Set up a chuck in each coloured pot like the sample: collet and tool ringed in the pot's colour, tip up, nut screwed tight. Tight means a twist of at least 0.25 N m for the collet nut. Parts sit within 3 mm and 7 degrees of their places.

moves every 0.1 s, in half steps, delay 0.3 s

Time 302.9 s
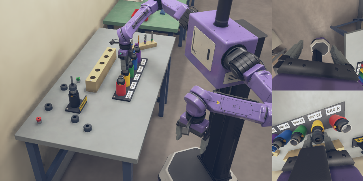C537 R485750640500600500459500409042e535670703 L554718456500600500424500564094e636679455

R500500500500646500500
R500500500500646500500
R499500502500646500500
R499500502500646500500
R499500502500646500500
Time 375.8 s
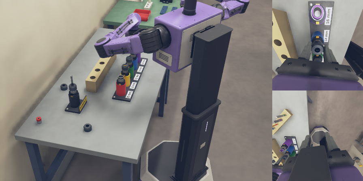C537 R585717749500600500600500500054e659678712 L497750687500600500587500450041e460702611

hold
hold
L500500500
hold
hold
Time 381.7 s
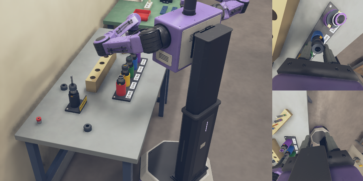C537 R585717749500600500600500500054e659678712 L496750686500600500600500508041e459699611

L500500500500616500500e512524495
L502500501500570500500
hold
L502500501
hold
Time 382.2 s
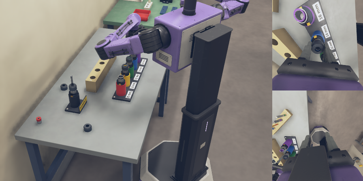C537 R585717749500600500600500500054e659678712 L496750686500600499561500421041e461704611

L502500501500500500515
L502500501500500500509
hold
L500500500500470500500
L498500499500424500500e494488500
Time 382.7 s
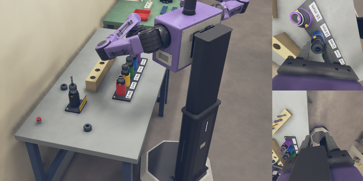C537 R585718749500600500600500500054e659678712 L496750686500600500556500417056e461705611

L498500499502382501500
L500500500502364501500e489480501
L500500500502358501500
L500500500500358500500e491478503
L498500499500358500500e491476503
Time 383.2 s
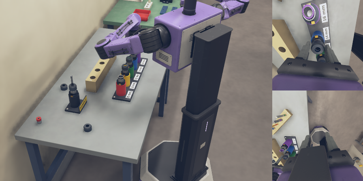C537 R585718749500600500600500500054e659678712 L496750686500600500586500449050e460703611

L500500500500358500500e492478504
L500500500500358500500e492476504
L500498500500356500500
L500498500500356500500e492474504
L500498500500358500500
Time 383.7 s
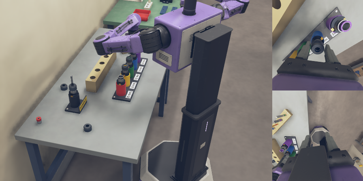C537 R585718749500600500600500500054e659678712 L496750686500600500587500550050e458698612

L501500498500358500500e493476502
L500500500502358501500e493474502
L501500498500358500500e495478503
L500500500500358500500
L500498500500358500500e496472505
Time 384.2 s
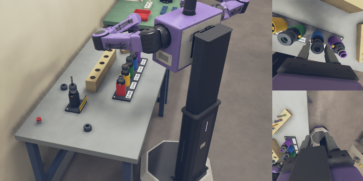C537 R585718749500600500600500500054e659678712 L496750686500600500499500600050e456691613

L500500500500356500500
L501500498500356500500e498474506
L500500500500358500500e498474506
L500500500500384500500
L498500499500424500460
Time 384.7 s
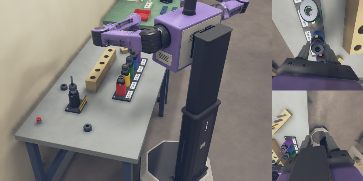C537 R585717749500600500600500500054e659678712 L496750686500600500412500548050e455686614

L500498500500462500460
L501500498500486500460
L501500498500496500490
L500500500500502500490
L500500500500532500490e499512496
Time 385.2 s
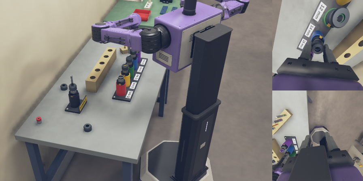C537 R585718749500600500600500500054e659678712 L496750686500600500401500484041e455681615

L500500500500576500500
L500500500500618500500e500530492
L500500500500638500500
L500500500498644499500e502534492
L500500500498644499500
